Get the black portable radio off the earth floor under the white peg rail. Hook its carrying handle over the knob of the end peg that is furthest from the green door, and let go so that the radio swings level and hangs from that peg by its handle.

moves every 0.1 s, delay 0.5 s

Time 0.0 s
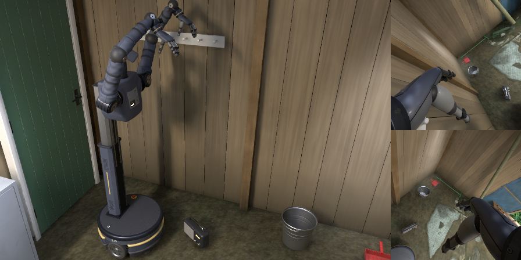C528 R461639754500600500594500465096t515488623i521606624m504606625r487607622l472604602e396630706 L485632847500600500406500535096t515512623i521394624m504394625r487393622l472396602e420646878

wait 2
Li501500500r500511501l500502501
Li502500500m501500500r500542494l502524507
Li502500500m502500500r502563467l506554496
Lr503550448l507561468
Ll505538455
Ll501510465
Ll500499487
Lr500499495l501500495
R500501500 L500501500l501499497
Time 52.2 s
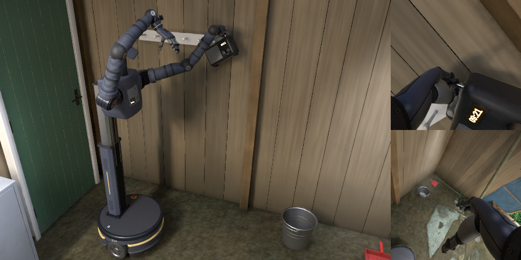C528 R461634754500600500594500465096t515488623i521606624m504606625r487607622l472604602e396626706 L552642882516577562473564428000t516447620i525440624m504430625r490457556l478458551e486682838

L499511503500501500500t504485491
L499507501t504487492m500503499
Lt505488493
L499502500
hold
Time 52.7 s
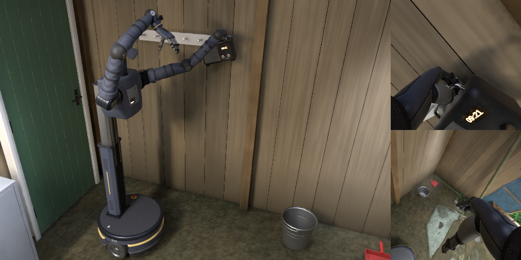C528 R461634754500600500594500465096t515488623i521606624m504606625r487607622l472604602e396626706 L554650888510576564481564426000t514445618i525440624m504433624r490457556l478458551e486685840

L500500499
hold
Lt498511505i501494499m500494502
Lt496520508i500494500m500489503
Lt495527508i499494499m500489502
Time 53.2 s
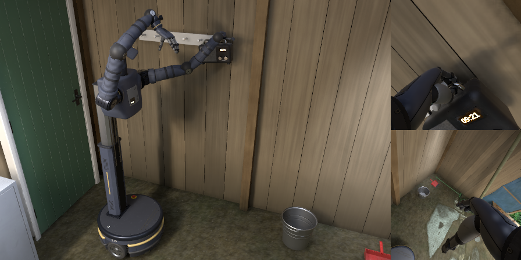C528 R461634754500600500594500465096t515488623i521606624m504606625r487607622l472604602e396626706 L554654889511576564481564426000t514442617i525440623m504436623r490457556l478458551e486690842

Lt498510503i499491500m500490501
L500501500t500501500i501491501m500490500
Lt502491497i502489501m500490500
Lt503484494i502489501m500490500
L500501501t503485494i501490500
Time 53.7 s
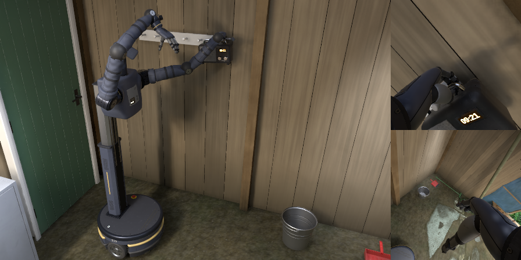C528 R461634754500600500594500465096t515488623i521606624m504606625r487607622l472604602e396626706 L554654889511576564481564426002t513450621i525437623m504430625r490457556l478458551e486690842

Lt502498499i499488500
Lt501507503i497492501
Lt500512504
Lt500508503i498499501
Lt500502501i498500501
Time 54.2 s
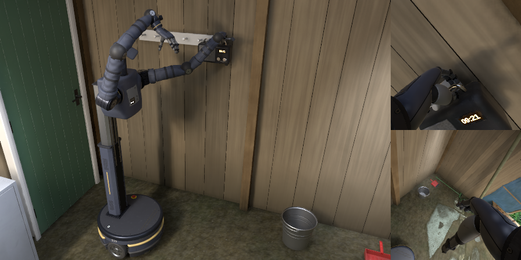C528 R461634754500600500594500465096t515488623i521606624m504606625r487607622l472604602e396626706 L554654889511576564481564426019t512452621i526422624m504414626r490457556l478458551e486690842

hold
Lt501498499
L500500500i499500500
L501500501
hold
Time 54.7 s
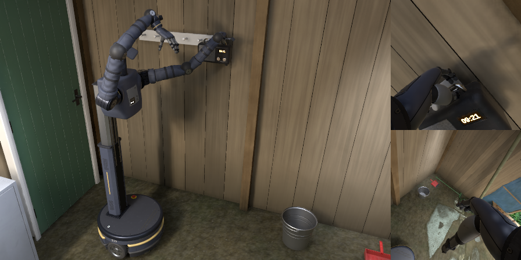C528 R461634754500600500594500465096t515488623i521606624m504606625r487607622l472604602e396626706 L554655889511576564481564426030t513456623i523410625m504411626r490457556l478458551e486690842

hold
L499500499
hold
L499499499
L498497496
L497494492
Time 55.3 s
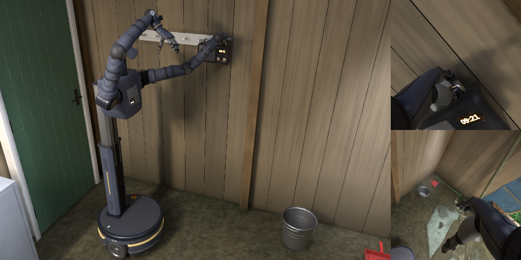C528 R461634754500600500594500465096t515488623i521606624m504606625r487607622l472604602e396626706 L555655889511576564481564426028t514454622i521410625m504411626r490457556l478458551e486690842

L495490489
L494487485
L493486481
L491484477
L489483472
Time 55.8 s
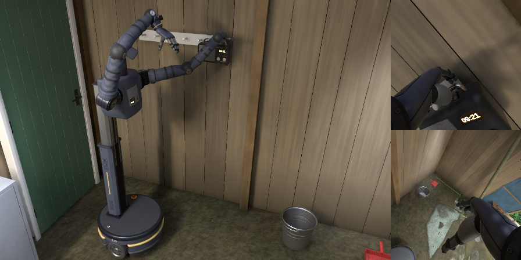C528 R461634754500600500594500465096t515488623i521606624m504606625r487607622l472604602e396626706 L554654888511576564481564426028t514454622i521410625m504411626r490457556l478458551e486690842

L487484468
L486485465
L486486466
L488488469
L489490473
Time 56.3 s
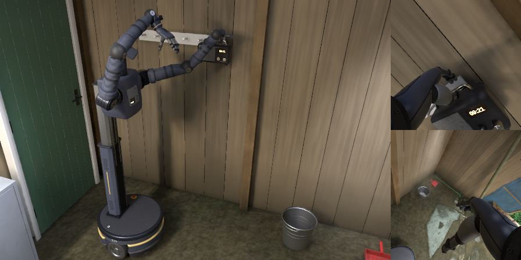C528 R461634754500600500594500465096t515488623i521606624m504606625r487607622l472604602e396626706 L550646878511576564481564426028t514454622i521410625m504411626r490457556l478458551e487686837

L491492478
L493493482
L494495486
L496496491
L498498496
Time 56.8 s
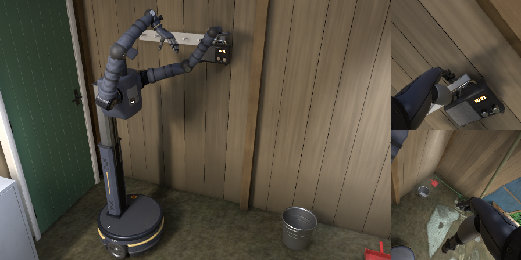C528 R461634754500600500594500465096t515488623i521606624m504606625r487607622l472604602e396626706 L544639860511576564481565426028t514454622i521410625m504411626r490457556l478458551e486681828

hold
hold
hold
hold
hold
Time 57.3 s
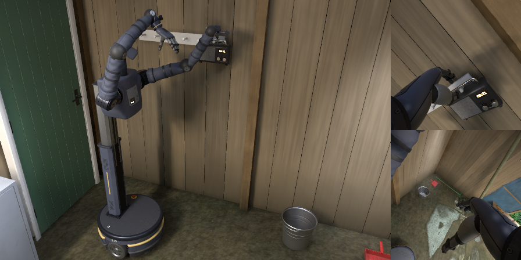C528 R461634754500600500594500465096t515488623i521606624m504606625r487607622l472604602e396626706 L540636852511576564481564426028t514454622i521410625m504411626r490457556l478458551e486679822

hold
hold
hold
hold
hold
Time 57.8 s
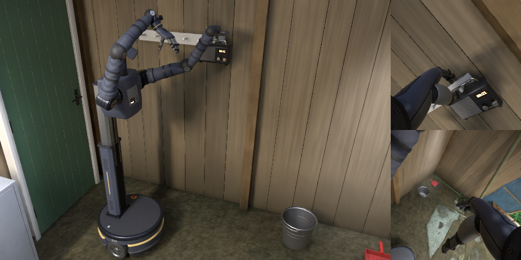C528 R461634754500600500594500465096t515488623i521606624m504606625r487607622l472604602e396626706 L540636852511576564481564426028t514454622i521410625m504411626r490457556l478458551e486679822

hold
hold
hold
hold
hold
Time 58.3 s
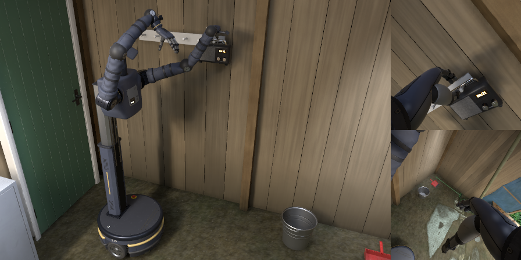C528 R461634754500600500594500465096t515488623i521606624m504606625r487607622l472604602e396626706 L540636852511576564481564426028t514454622i521410625m504411626r490457556l478458551e486679822

done
